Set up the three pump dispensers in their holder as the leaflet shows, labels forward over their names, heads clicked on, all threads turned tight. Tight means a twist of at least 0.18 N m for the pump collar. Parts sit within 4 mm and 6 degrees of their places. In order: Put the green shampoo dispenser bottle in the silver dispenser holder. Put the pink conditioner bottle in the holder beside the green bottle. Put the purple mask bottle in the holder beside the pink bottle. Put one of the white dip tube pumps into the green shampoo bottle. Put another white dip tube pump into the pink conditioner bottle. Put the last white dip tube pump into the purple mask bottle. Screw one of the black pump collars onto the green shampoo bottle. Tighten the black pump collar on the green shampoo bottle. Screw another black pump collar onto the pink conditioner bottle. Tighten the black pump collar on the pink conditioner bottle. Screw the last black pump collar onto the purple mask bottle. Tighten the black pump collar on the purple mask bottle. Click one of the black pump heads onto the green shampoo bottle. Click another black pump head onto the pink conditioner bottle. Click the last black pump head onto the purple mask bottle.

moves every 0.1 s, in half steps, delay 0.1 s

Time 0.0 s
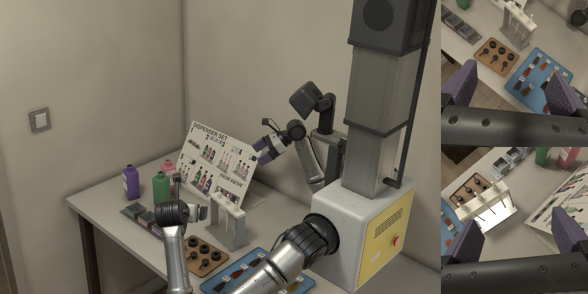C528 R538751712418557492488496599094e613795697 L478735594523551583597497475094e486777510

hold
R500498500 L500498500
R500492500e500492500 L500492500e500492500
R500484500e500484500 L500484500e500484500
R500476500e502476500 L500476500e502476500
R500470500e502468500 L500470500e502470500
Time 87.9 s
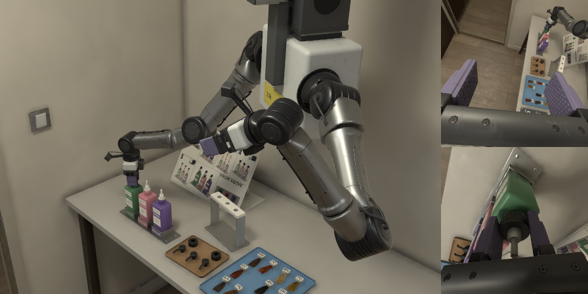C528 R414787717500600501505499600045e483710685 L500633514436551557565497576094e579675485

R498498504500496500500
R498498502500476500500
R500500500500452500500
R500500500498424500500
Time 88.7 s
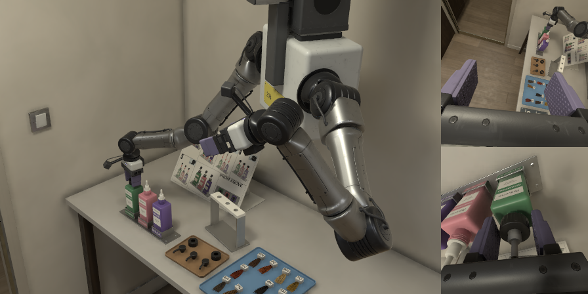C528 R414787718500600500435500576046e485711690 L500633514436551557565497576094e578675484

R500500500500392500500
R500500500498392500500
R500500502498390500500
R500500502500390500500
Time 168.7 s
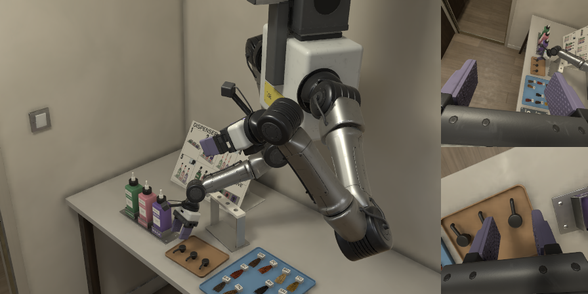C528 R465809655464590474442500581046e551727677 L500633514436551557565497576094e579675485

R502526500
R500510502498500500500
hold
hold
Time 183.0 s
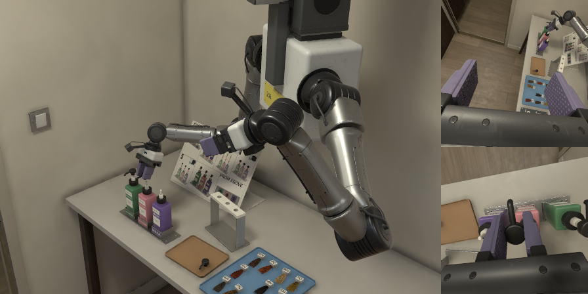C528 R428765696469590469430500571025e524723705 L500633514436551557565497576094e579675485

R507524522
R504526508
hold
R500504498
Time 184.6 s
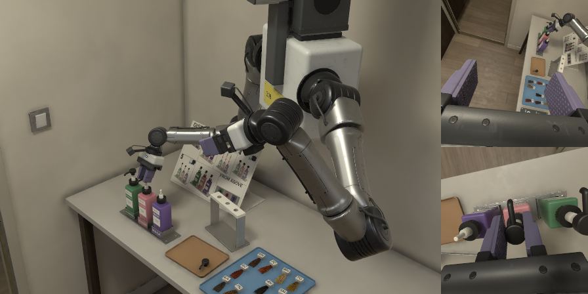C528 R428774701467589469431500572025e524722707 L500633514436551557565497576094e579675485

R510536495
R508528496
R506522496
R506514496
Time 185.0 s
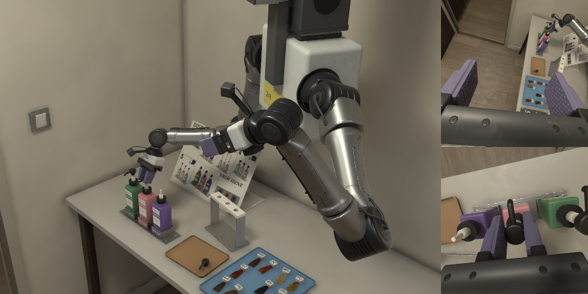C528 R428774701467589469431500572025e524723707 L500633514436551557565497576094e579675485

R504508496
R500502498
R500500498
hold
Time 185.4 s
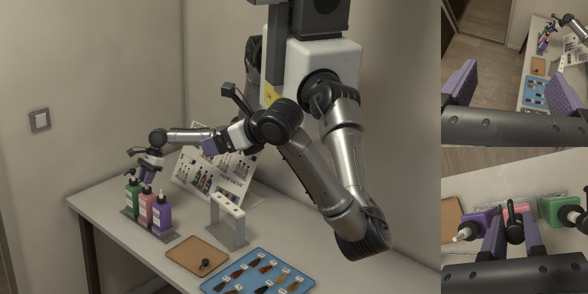C528 R428775700468590469431500572025e524723707 L500633514436551557565497576094e579675485

hold
hold
R500500500500500500515
hold
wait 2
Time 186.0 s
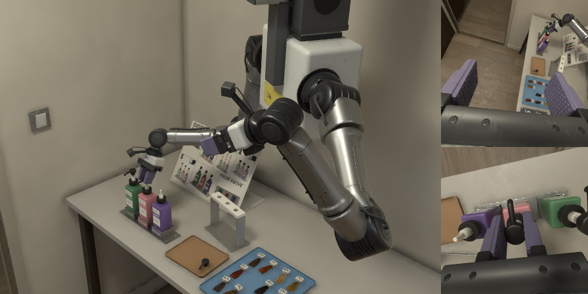C528 R428774700468590469431500572031e524723707 L500633514436551557565497576094e579675485

hold
hold
R500492500
R500478500
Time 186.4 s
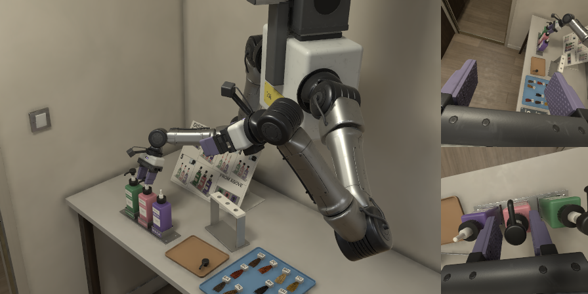C528 R428774700468590469431500572040e524723707 L500633514436551557565497576094e579675485

R504462496
R513452487500498500500
R532456466500494500500
R555472439500490500500e550508491
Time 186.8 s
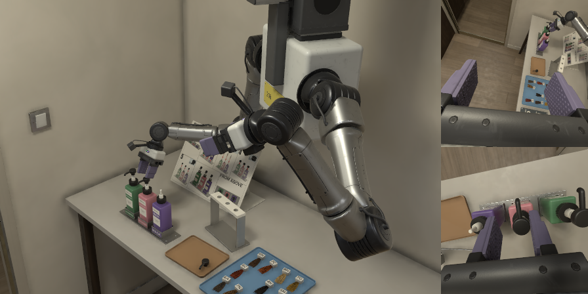C528 R430765698468590469430500571040e526723708 L500633514436551557565497576094e579675485

R572494420498490500500e565510480
R577510414498490500500e570510468
R579522411500490500500e570508462
R577530412500492500500e568504458
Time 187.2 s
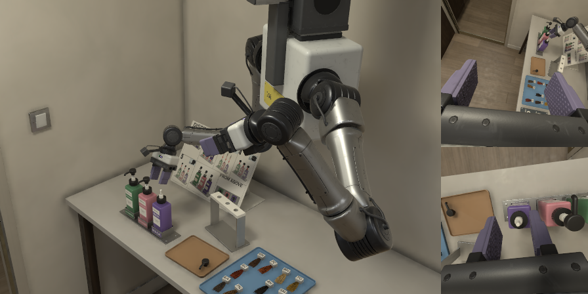C528 R448765678471589466424499565040e543725701 L500633514436551557565497576094e579675485

R577538416500492498500e566500458
R575544416500492500500e562498458
R573550418498492500500
R574554420498490500500
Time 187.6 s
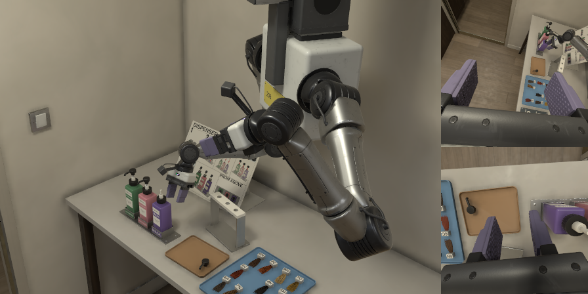C528 R463773662472590465421500561040e554725694 L500633514436551557565497576094e579675485

R570560424500490500500
R568566428500492500500
R562572432500494500500
R559582437500494498500e514496471
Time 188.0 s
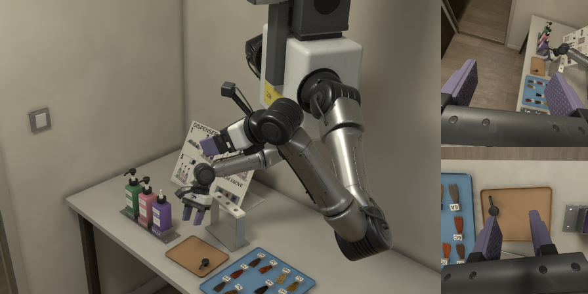C528 R480789644475589463417500556040e566723682 L500633514436551557565497576094e579675485

R549588447500492500500
R534588462500494500500
R523576475500496500500
R509554489
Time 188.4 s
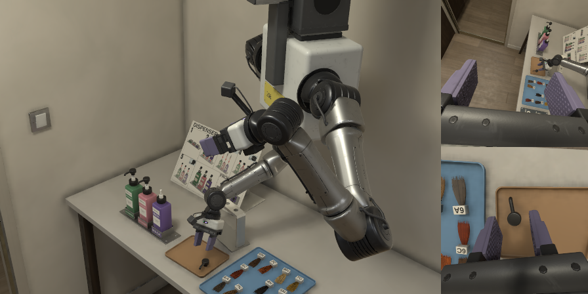C528 R488808634477589462414500552040e563724678 L500633514436551557565497576094e579675485

R504530500
R500512502
hold
hold
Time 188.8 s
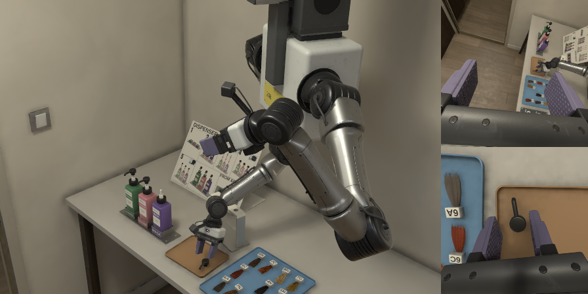C528 R489812634477589462414500552040e562724677 L500633514436551557565497576094e579675485

hold
R498510500500498500500
R498522500500496498500
R498534498
R500542498500498500500
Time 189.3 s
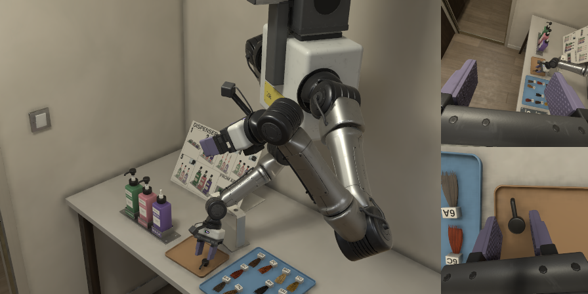C528 R488815634478590462414500550040e559725677 L500633514436551557565497576094e579675485

R500536498
R500524502
R500512502
hold
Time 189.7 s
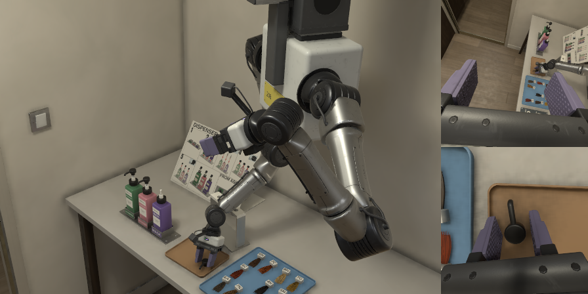C528 R488823634478590461413500550040e553726677 L500633514436551557565497576094e579675485

hold
hold
R500500500500500500475
hold
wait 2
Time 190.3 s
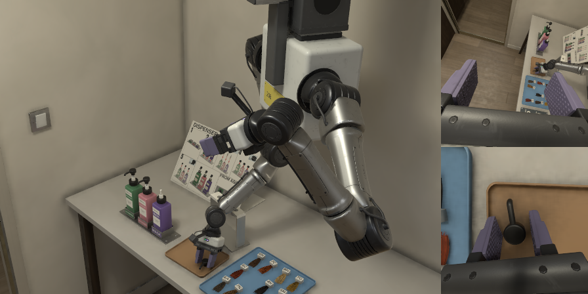C528 R488823634478590461413500550038e553726677 L500633514436551557565497576094e579675485

hold
hold
R500496500
R500486498e508500508
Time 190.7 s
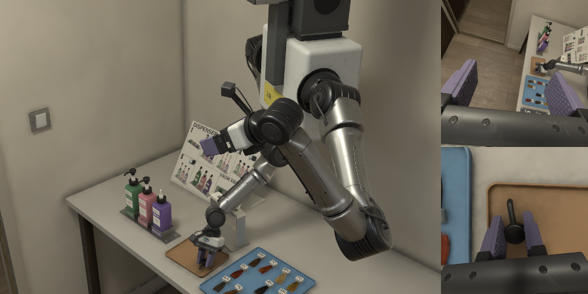C528 R488822634478590461413500550025e553726677 L500633514436551557565497576094e579675485

R498472500
R491454513500504500500
R479440525500506500500
R464428542500508500500
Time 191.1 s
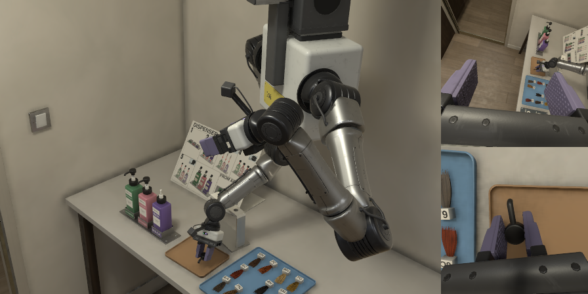C528 R486813636477590462414500552025e559725679 L500633514436551557565497576094e579675485

R451422555500510500500
R445422561500508500500e498498540
R443422563500508500500
R440424567500510500500
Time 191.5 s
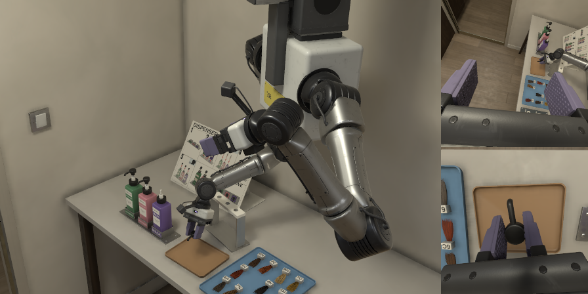C528 R476798648475590464417500556025e560725684 L500633514436551557565497576094e579675485

R442428565500510500500
R440430565500508500500
R438430570500508500500e462502542
R438432572500510500500e458500544
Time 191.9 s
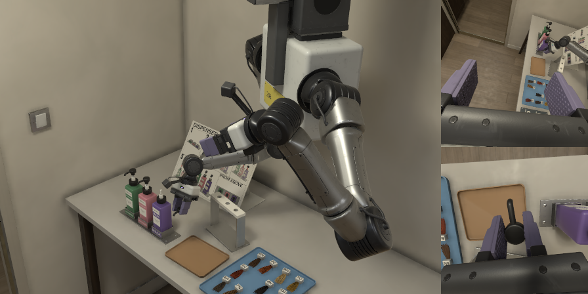C528 R461779664472590465422500563025e553725695 L500633514436551557565497576094e579675485

R438438570500510500500e456500539
R438444568500510500500e452498533
R444454565500510500500e454498529
R457476551500510500500e465498520
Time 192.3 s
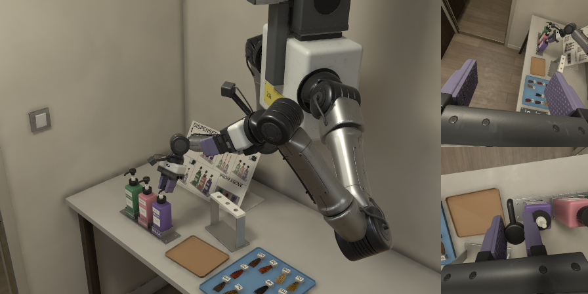C528 R449768678470590467427500568025e546725701 L500633514436551557565497576094e579675485

R472500534500508500500
R487518515
R496524504
R500518500
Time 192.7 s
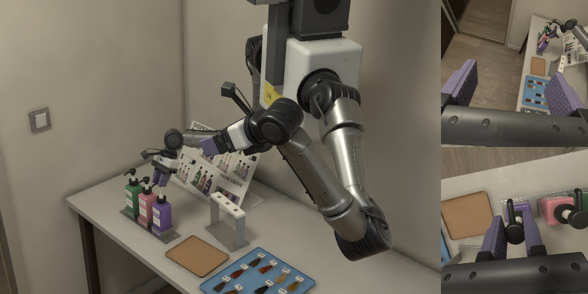C528 R444769684469590469430501571025e540725703 L500633514436551557565497576094e579675485

hold
hold
hold
R502504500500502500500
R500510502
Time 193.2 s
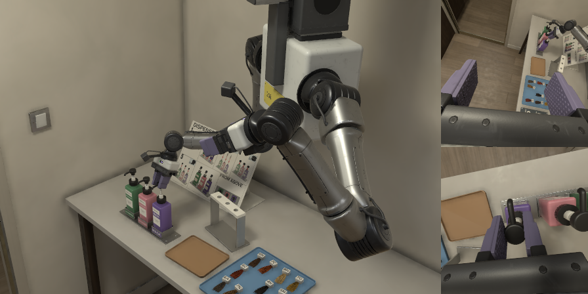C528 R444770684469590469430500571025e540725703 L500633514436551557565497576094e579675485

R500512502500502500500
R498512500
R500514498
R502516500
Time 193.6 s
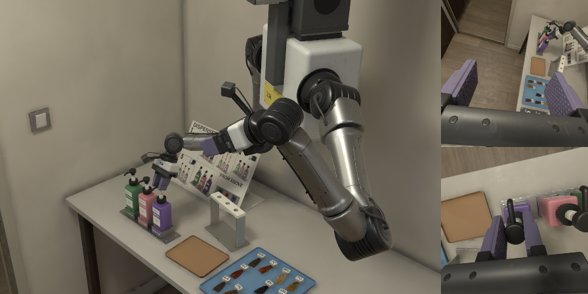C528 R444773684468590469431500572025e540725702 L500633514436551557565497576094e579675485

R504524500
R506528498
R508532498
R508536498
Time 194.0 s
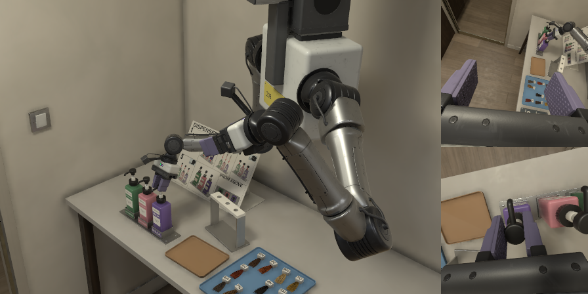C528 R444773685468589469431500572025e540725702 L500633514436551557565497576094e579675485

R506534496
R506528498
R506522496
R504516496
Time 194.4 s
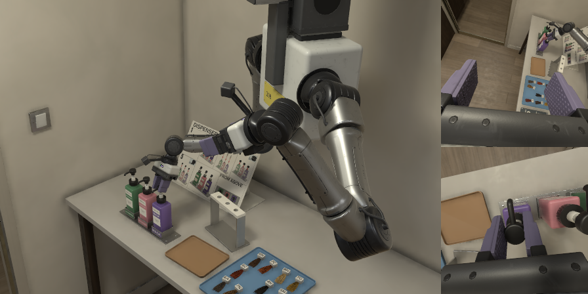C528 R444775685467589469431500572025e540725702 L500633514436551557565497576094e579675485

R502508498
R500502498
R500500498
hold
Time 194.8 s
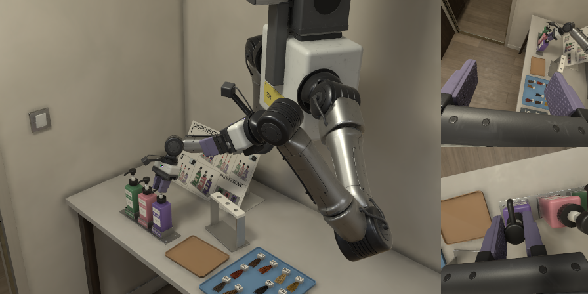C528 R444775684468590469431500572025e540725701 L500633514436551557565497576094e578675484

hold
R500500500500500500515
hold
hold
hold
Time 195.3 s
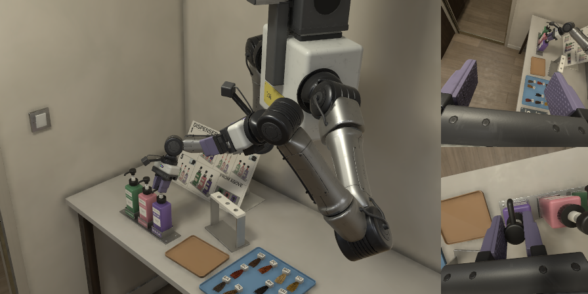C528 R444775684468590469431500572031e540725701 L500633514436551557565497576094e579675485

hold
hold
R500498500
R500486500
R502470500
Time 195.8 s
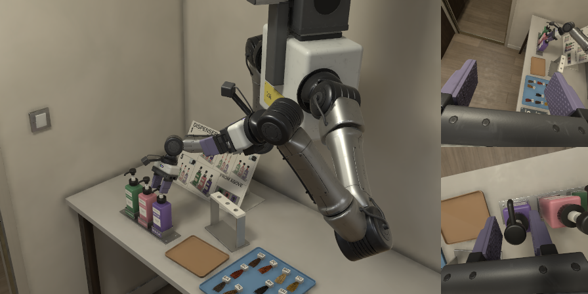C528 R444774684468590469431500572040e540725701 L500633514436551557565497576094e579675485

R506446500e507496514
R514424499e513494517
R532416498e527494515
R550418495e543494514
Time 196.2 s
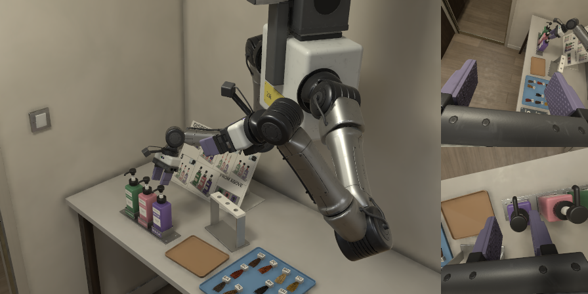C528 R446763684468590469431500572040e542724704 L500633514436551557565497576094e579675485

R562426495
R560436497
R546454497
R528470498
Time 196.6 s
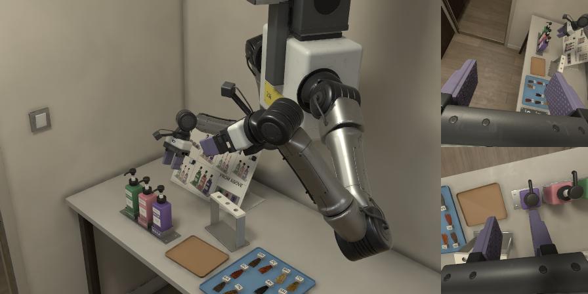C528 R458746683468590469431500572040e552723706 L500633514436551557565497576094e579675485

R512486497
R504496500
hold
hold
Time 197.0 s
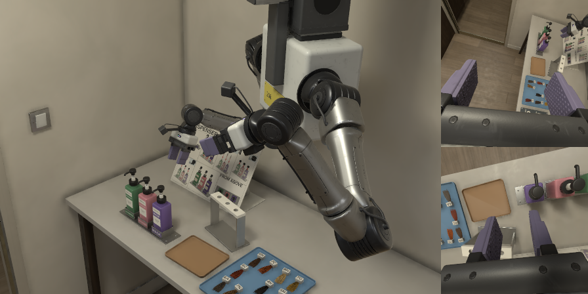C528 R462742683468590469431500572040e555722706 L500633514436551557565497576094e579675485

hold
hold
hold
hold
